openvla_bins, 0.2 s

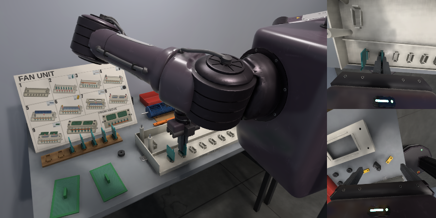R 455 -72 993, -1 86 51, 29 49 -82, 110. L 69 138 808, -1 86 51, 87 -25 43, 3. Base. Camera 569, 1 -86 -51

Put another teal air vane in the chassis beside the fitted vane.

128 128 128 128 128 128 255 128 131 130 128 128 128 0 128 128 128
